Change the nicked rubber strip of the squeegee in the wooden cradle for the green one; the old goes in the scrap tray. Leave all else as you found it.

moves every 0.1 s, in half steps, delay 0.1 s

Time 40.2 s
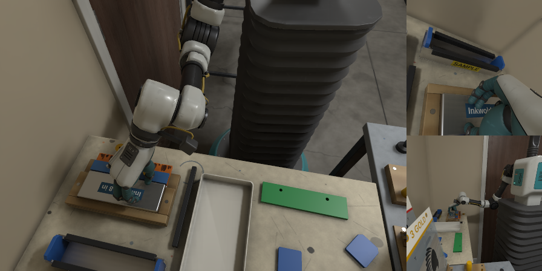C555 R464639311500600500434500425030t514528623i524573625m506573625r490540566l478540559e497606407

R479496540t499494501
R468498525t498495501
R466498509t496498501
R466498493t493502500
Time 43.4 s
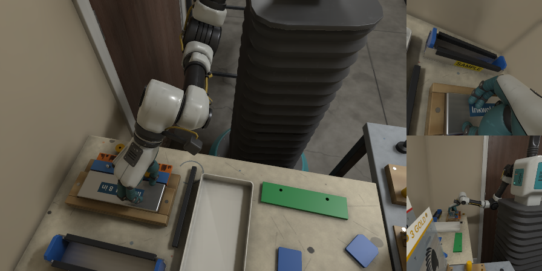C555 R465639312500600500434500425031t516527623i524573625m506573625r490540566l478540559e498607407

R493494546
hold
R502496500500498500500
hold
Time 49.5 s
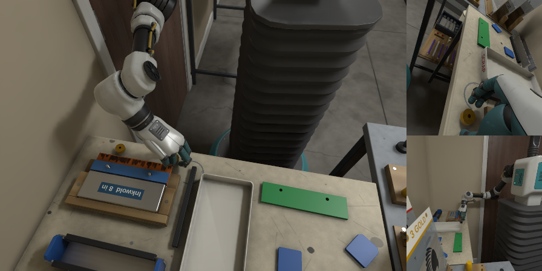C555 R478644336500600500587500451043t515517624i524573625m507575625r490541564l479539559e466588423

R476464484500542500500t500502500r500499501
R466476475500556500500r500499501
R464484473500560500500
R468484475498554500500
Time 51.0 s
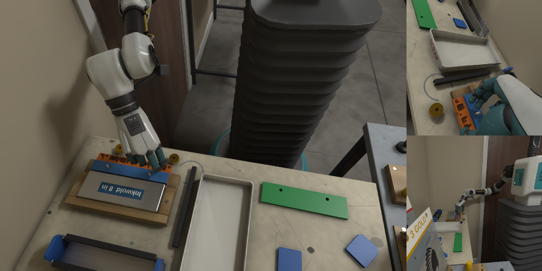C555 R468635329500600500548500413041t515518625i523577626m506571624r490540566l479539559e458579428

Rt500476497i494521496m501482461
Ri495512497
Rm501498491
Rm500500495
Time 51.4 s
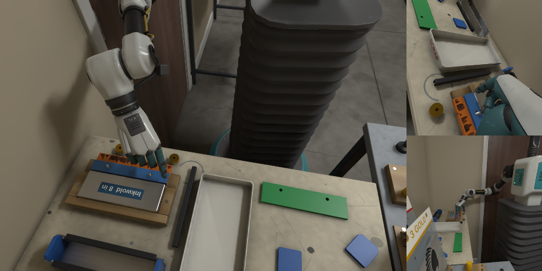C555 R468635329500600500549500413069t515490623i517604624m506543580r490540566l479539559e458579428

Rm500501496
R500496498500502500500t500513501i500492502m500501497
R498498498498506500500t500516500i500488502
R494498498496512500500t500515497i500486501
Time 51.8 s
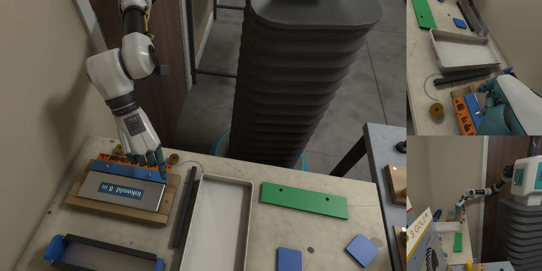C555 R468635329500600500548500412068t515491624i515604624m506544575r490540566l479539559e458579428

R490500498496516500500t500511490i500488494
R486500496494518500500t501512484i500489488
R484502496494522500500t501511486i501488483
R482502496492524500500t500506492i501491488
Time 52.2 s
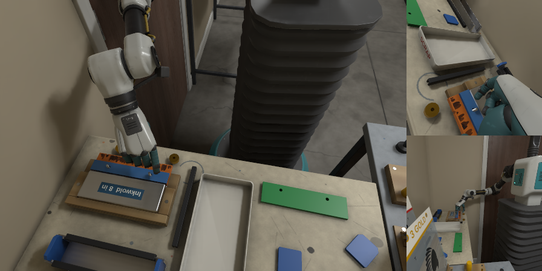C555 R465635328500600497540497408038t516511615i516585620m506544574r490540566l479539559e457579430

R482502494492526500500t500503497i500497494
R482502494492526498500t500502499i499501500
R482502494492526498500t500501500i500499500
R480502494492526500500
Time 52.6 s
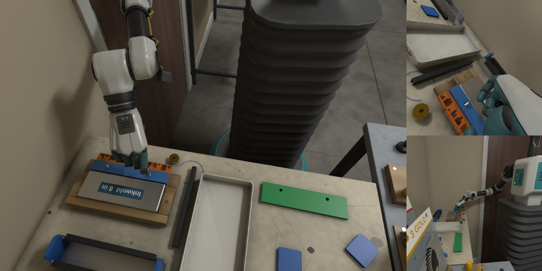C555 R461636327500600492523492403028t516518606i516577608m506544574r490540566l479539559e458579433

R480502494492528500500
R482502496492528500500
R482502496492526500500
R482502494492526500500
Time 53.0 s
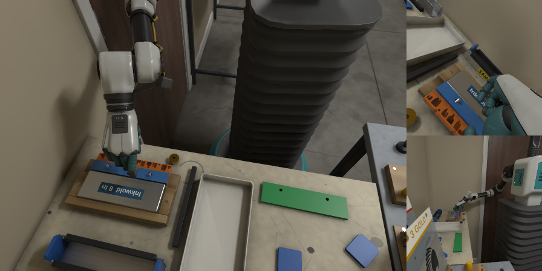C555 R457637326499599487505487401027t516518607i516576608m506544574r490540566l479539559e460581435

R482502494494524500500
R486502494494520500500
R488502496496516500500
R492504498496514500500
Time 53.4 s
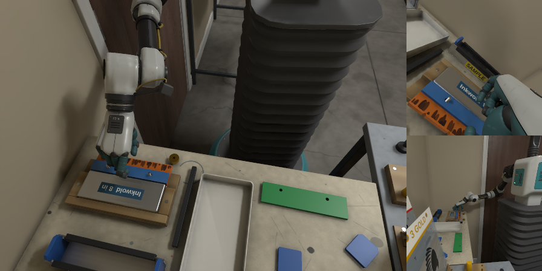C555 R453638324497598482489482402027t516518607i516576608m506544574r490540566l479539559e463585436

R496506498498510500500
R498508498498506500500
R498508498
R500510498
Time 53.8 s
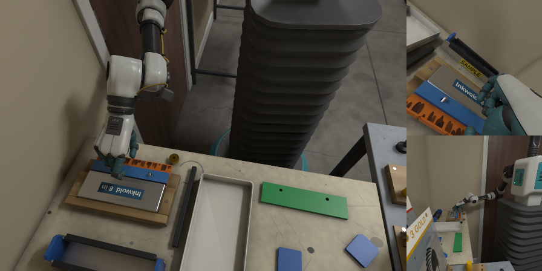C555 R452639324496598481482480404027t516518607i516576608m506544574r490540566l479539559e466588436

R502510500500502500500
R502508500
hold
hold
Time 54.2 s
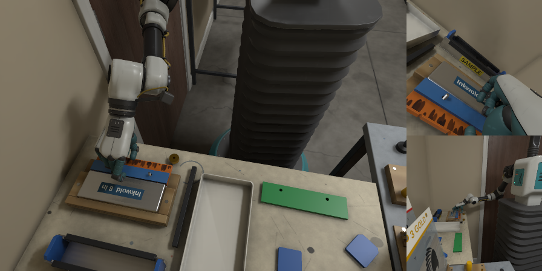C555 R452641324496598481481480404027t516518607i516576608m506544574r490540566l479539559e468590436

hold
R502504500
R502510500
R502514500
R502512498
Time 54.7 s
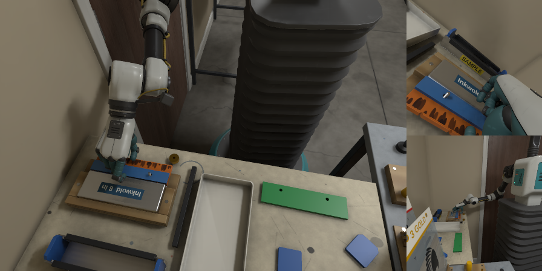C555 R451643324496598481481480404027t516518607i516576608m506544574r490540566l479539559e469590436

R502512498
R500512500
R500512502
R500510502500500500500
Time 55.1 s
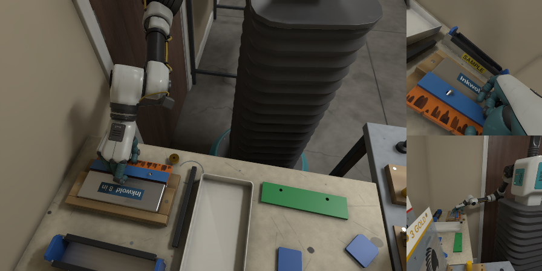C555 R451645324496598480481480404026t516519606i516576608m506544574r490540566l479539559e470592435

hold
hold
Rt501504501i501495500
hold
Ri500495500
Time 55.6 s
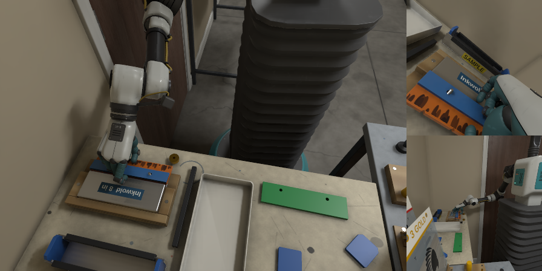C555 R451645324496598480481480404025t516520606i517574608m506544574r490540566l479539559e470592435

Ri499500500
hold
hold
Rt500499500i501497499
Rt500502500i501494499m500500498r500500499l500500499
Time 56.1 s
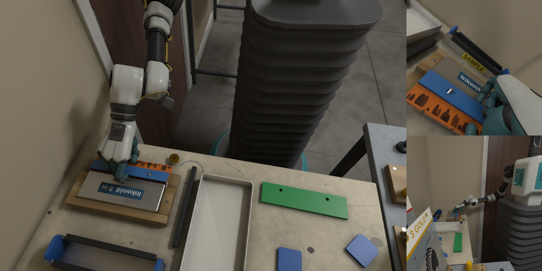C555 R451645324496598480481480404021t517522606i517573608m506544574r490540566l479539559e470592435

Rt500505499i501492497m500500497r500500497l501500497
Rt500506499i501492497m500500497
Rt500506500i501492498m500500497r500500497l501501497
Rt501504500i501492498m500500497r500500497l501500497
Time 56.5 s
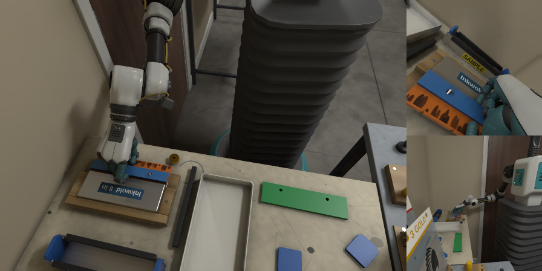C555 R451645323496598480481480404016t516526604i517569606m506544571r490540563l479539557e470592435

Rt501503501m500500497r500500497l500500498
Rt501503500i501492498m500500497r500500497l500500498
Ri501492498m500500497r500501497l500500498
R504504504504500500500t501503500m500500497l500501498
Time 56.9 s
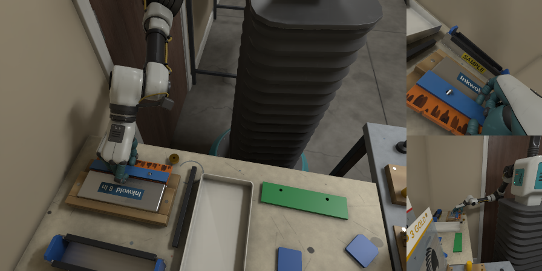C555 R451645323496598480481480404012t516529604i517568607m506544567r490540559l479539554e470592435

R504502502508500498500m500500497r500501498
R502500502510500496500
R502500502510500496500m500501498r499501499l500501499
R502498502510500496500
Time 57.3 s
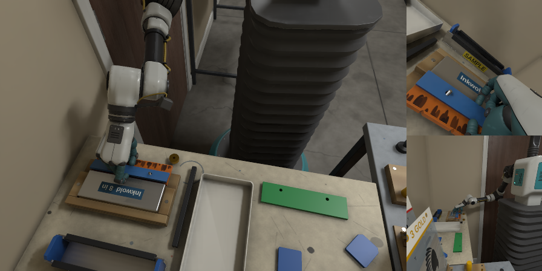C555 R451645323498599485481484403012t517528605i517567607m506544564r491541557l479540552e470592433

R502498500510500496500
R502496500512498496500t500504498r500501499l500501499
R502494500510500496500t500506498i501492499
R502494500510500498500
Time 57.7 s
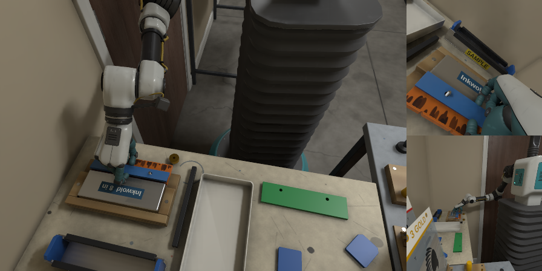C555 R451645324500600492481492402013t517528606i518566606m506545563r490542556l478542551e469591431

R502494498510500498500
R502494498510500496500
R502492498510500496500t500507496
R502492498508500496500
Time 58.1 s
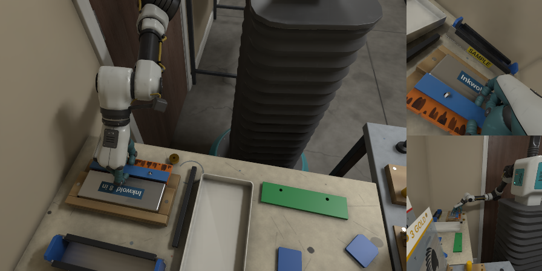C555 R451644324503600498481499402012t517528607i517565608m506545563r490543556l478542551e469591428

R502490498506498496500
R502486500504500492500
R502480500500500490500
R502476500498500490500
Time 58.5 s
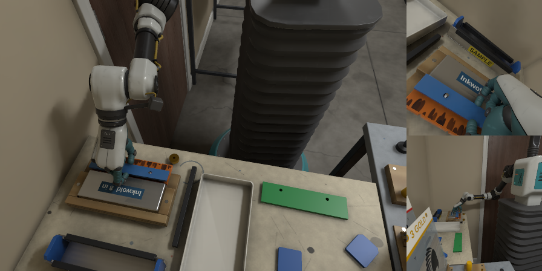C555 R451643324507600502481503402012t517528607i517565608m506545563r490543556l478542551e467590426

R502472500496500492500
R502468500496500492500
R502468500496500494500
R502478500
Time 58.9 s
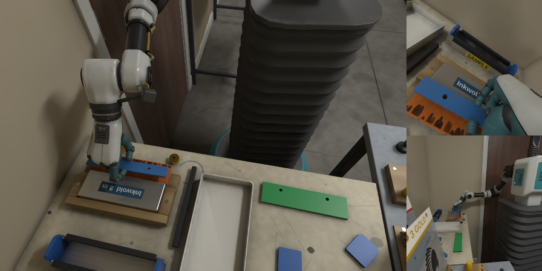C555 R452638324513599500481502402012t516528607i517565608m506545563r490543556l478542551e462585427

hold
hold
hold
R496496478502500500500
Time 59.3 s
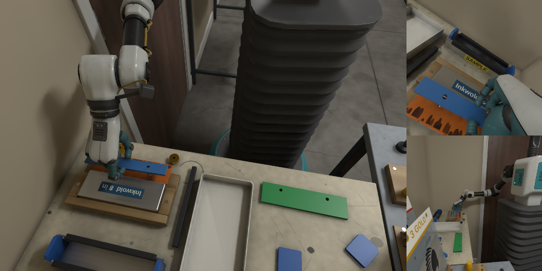C555 R452636324513599499481502402012t516528607i517565608m506545563r490543556l478542551e460583428

R491496458506502498500
R491496442510502498500
R491498442510502500500
R493500446510502500500
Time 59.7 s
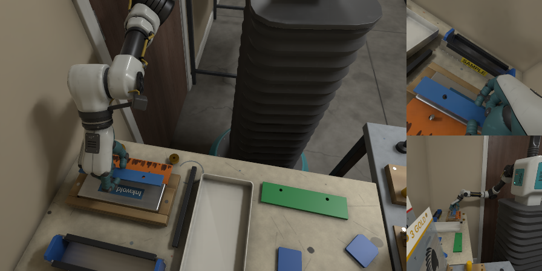C555 R450636316515599503480506402012t516528607i517565608m506545563r490543556l478542551e465588418

R493502454508502500500
R496504470
R498506484502500502500
R500508496
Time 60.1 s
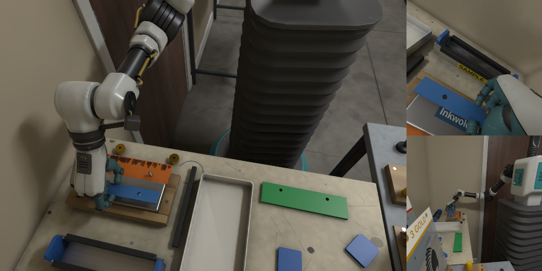C555 R448638308515599508479511403012t516528607i517565608m506545563r490543556l478542551e473591403

R502510498
R502512500t501508495
R502514500
R502516500
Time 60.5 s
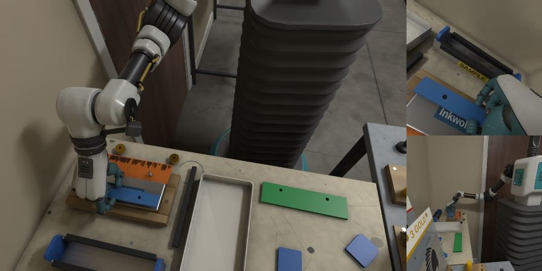C555 R448640307514599508479511403012t516528607i517565608m506545563r490543556l478542551e475592401

R502514500
R502508502
hold
hold
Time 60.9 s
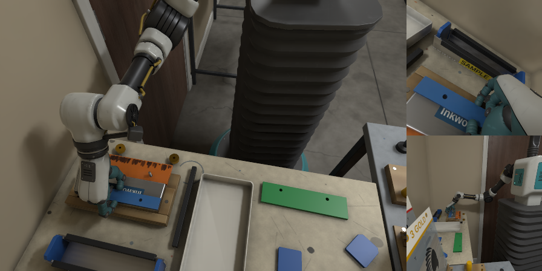C555 R448644307514599508479511403012t517528606i517565608m506545563r490543556l478542551e476593401

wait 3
R502494502
hold
R502494502
hold
hold
Rt500504497i500496499
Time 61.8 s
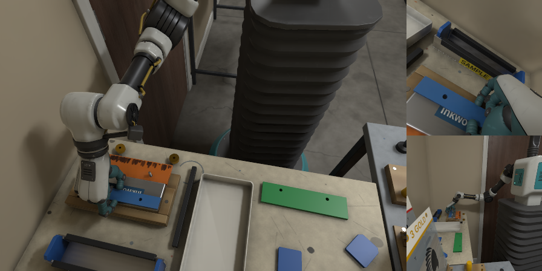C555 R448643307514599508479511403012t517528606i517565608m506545563r490543556l478542551e476593401

Rt501500500i500499500
Rt500498500i500502500
Rt500495501i500504499
Rt499492501i499508499m500499503r500499502l500499501
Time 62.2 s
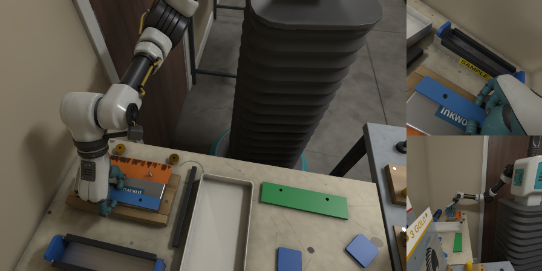C555 R448643307514599508479511403014t517527607i517567608m506545563r490543556l478542551e476593401

Rt499494500i499506500m500499506r500497503l501497503
Rt500497499m500500506r500498506l500499504
Rm500500506r500499504l500499503
R502486502m500500505r500500503l500501504
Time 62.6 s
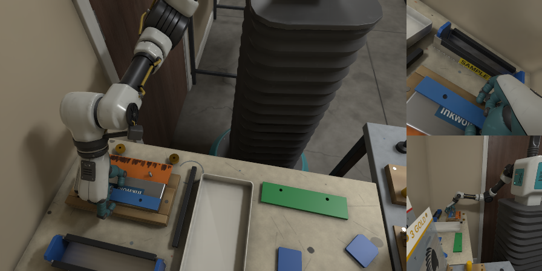C555 R448643307514599508479511403024t516520607i516574608m506544568r490540559l478540554e476593401

R504468504r500500502l501499504
R506454518498500502500m500500502r500500502l501499504
R509456540496500508500r500500502
R515464566494498512500m500500501r500500502
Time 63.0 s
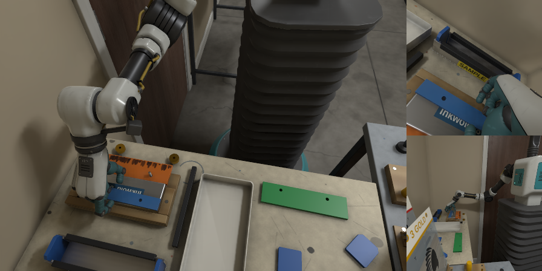C555 R448639308514599508479510403024t517520606i516574608m506544573r490540563l479539558e473592403

R521470584492498516500r500500502
R523472588490496516500
R521478572492496514500
R517484548494496508500
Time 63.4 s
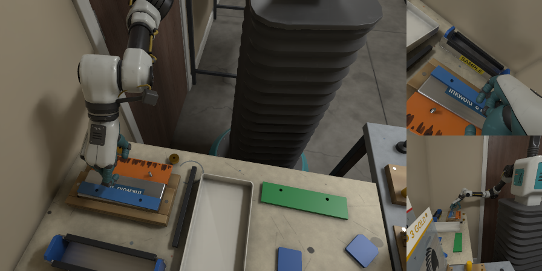C555 R451633322504600502479503402024t517520606i516574608m506544574r490540565l479539559e463586425

R510494522
R504498504500500500500
hold
R502498498
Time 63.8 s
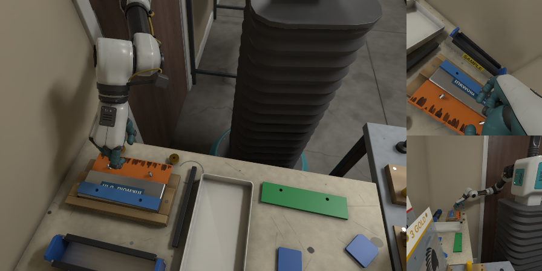C555 R452631329500600499481499402024t517520606i516574608m506544574r490540566l479539559e457577433

hold
Rt500499503i500503504m500500503
Rt501492512i501512513m499503520
Rt501480517i501524516m498522541
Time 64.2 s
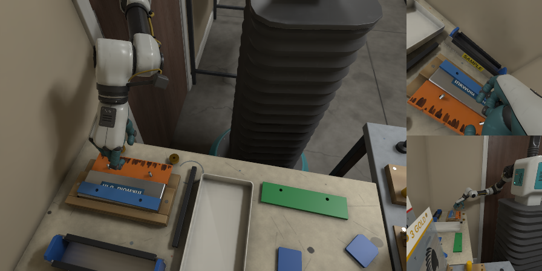C555 R452631329500600500481500402026t517519608i516576611m506544577r490540566l479539559e457577433

Rt501472513i506524511m500547545
Rt500477505i506517503m501551529
Rt498488499i506507499m502541509
Rt497495498i503503499m501521500
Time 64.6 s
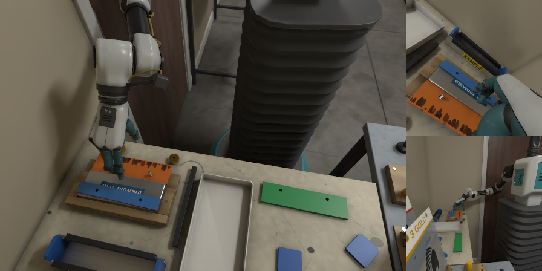C555 R452631328500600500481500402093t518490624i522604625m506592626r490540566l479539559e457577433

Rt498499499
Rt499499500
Rm500501500
Ri500504499
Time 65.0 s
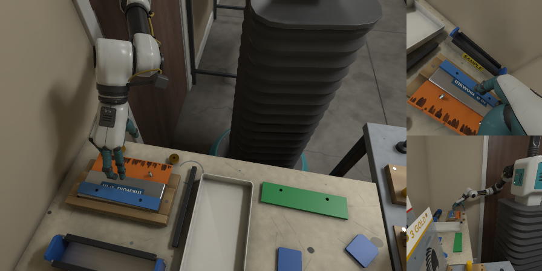C555 R452631328500600500481500402096t515488623i524602625m506606625r490540566l479539559e457577433

hold
R502496500502496504500t500512501i500494500m500493500
R506496502504480514500i500487501m500488500
R508496506508462524500t500514501i500487500m500488500
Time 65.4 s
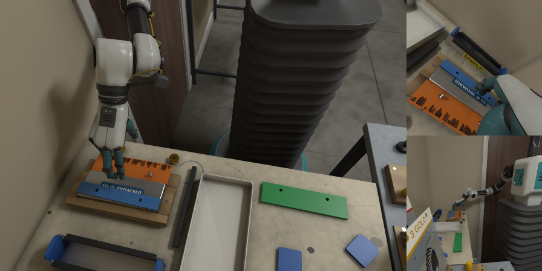C555 R452631329498600500483500401092t515494624i524600626m506602625r490540566l479539559e457578433

R510496510511446534500t500513500i500489500m500488500
R512496512515436540500t500513500i500489500m500488500
R514498514517428544500t500512500i500488500m500488500
R512498516517428544500t500511500i500489500m500488500
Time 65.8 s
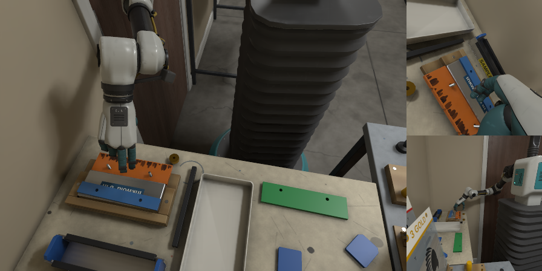C555 R453631331474597503519509402060t515510624i524584626m506586625r490540566l479539559e458579433

R510498516515428544500t500510500i500488500m500488500
R510498518515428544500t500509500i500489500m500488500
R510500518515428544500t500508500i500494500m500495500
R510502518515428544500t500502500i500496500m500495500
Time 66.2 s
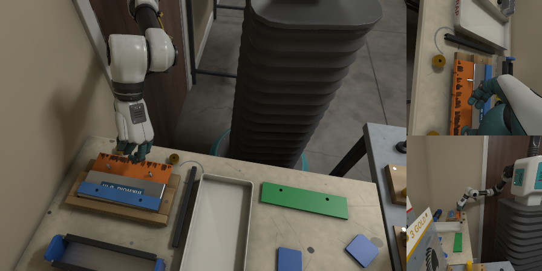C555 R454630334447585493557530424033t515522624i524569626m506571625r490540566l479539559e460581433

R508502514515426542500t500503500m500497500
R506504512513426540500t500502499i500497499m500497499
R504506510513424538500t501508498i500495499m500496499r500501498l500501498
R502508510513424536500t500502500i500499500m500499500r500501500l500501500
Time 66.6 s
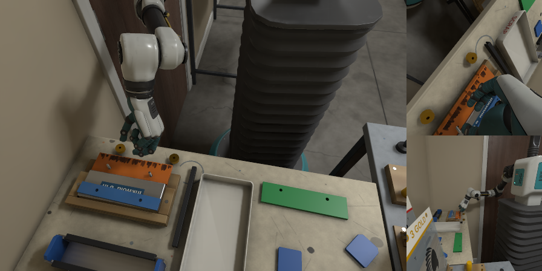C555 R454631336434569470574555461025t515526624i524566625m506567625r490540566l479539559e462584435

R500508506513422534500t500506499i500498499m500497499r500500499l500500499
R498510506513422534500t500497501i500503501m500501501r500500502l500500501
R498510506513422534500t500497501
R498508504513424534500r500500501
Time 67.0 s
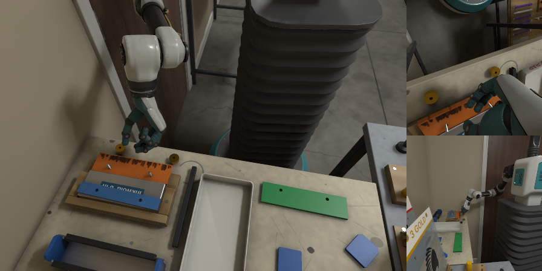C555 R454633337442558442568573506021t515529624i524565625m506566625r490540566l478539559e461582438

R498508504511422536500
R496508502511422534500
R496508502513424534500
R496506500512432530500
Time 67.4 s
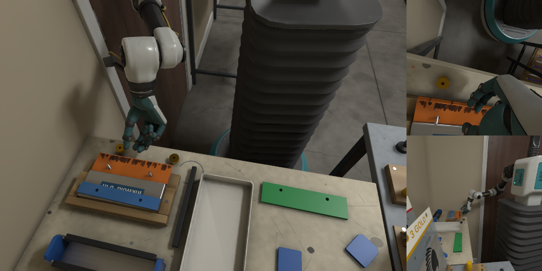C555 R454635337466552422537584540025t515527625i524567626m506567626r490540566l478540559e459579440

R498516502510450522500
R500524500506470514500
R500534496
R502534492500496502500
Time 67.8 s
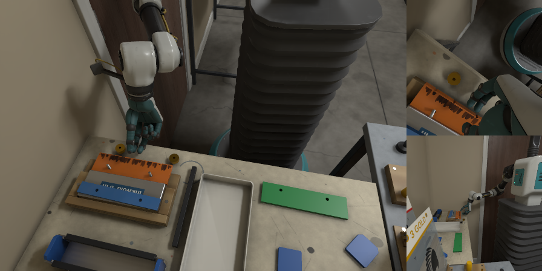C555 R454639337483553417510585552025t515527625i524567626m506567626r490540566l478540559e460580441

R500526486
R498516482
R496506476
R498502474
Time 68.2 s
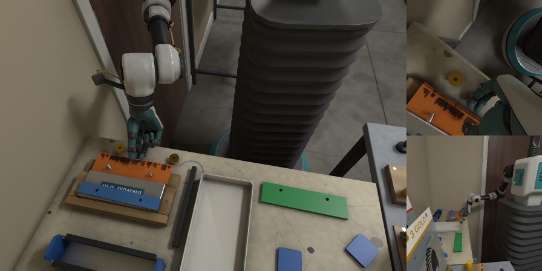C555 R453644334484553417510585552025t515527625i524567626m506566626r490540566l478540559e467588439

hold
R500498492m500501500
R500498498
hold
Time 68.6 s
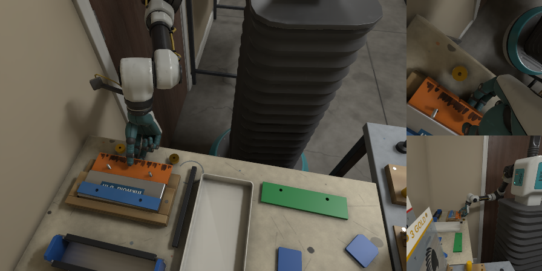C555 R453644331484553417510585552025t515527625i524567626m506566625r490540566l478540559e470592435

Rm500502500
hold
Rm501502500
R502500498
Rm501503501
R502500498m500503501
hold
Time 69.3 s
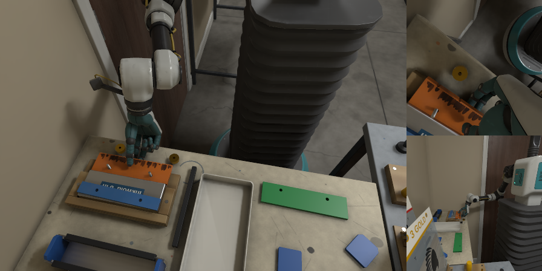C555 R453644331484553417510585552025t515527625i524567626m507566625r490540566l478540559e470592435

hold
Rt500506500i500493500m500497501
hold
Rt500506499i500493499m500496500
Rt500505500i500498499m500494500
Rt500504500
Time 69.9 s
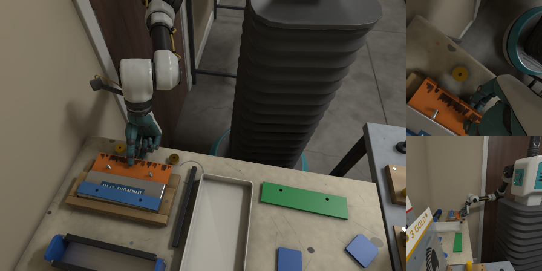C555 R453644331484553417510585553015t515532624i524561626m506562625r490540566l478540559e470592435

Rt500503500m500495500
Rt500501500i500499500m500498499
Rt501511496i499493498m499493496r500500498l501500499
Rt502522491i498489496m499489494r500500497l501500497
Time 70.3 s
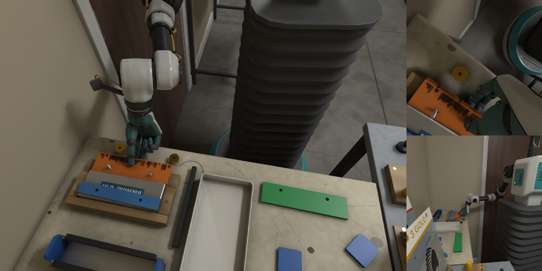C555 R453644331484553417510585552010t515535625i524561625m507559626r490540566l478540559e470592435

Rt503527488i498487495m499486493r500500497
R502498500498500500500r500500497l500500497
R502496500490500502500r500500497
R502492502482500504500r500500497l500500498
